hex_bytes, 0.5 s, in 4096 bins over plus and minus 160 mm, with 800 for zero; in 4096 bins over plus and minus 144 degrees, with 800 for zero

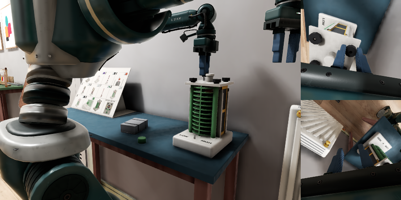R 356 -18 518, 0 100 0, -97 0 -25, 35. L 206 26 736, 0 100 0, 61 0 79, 24. Base. Camera 285, 0 18 98, 100 0 0

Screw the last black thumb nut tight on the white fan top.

800800800800800800AD88027FD892800800800FCE800800800
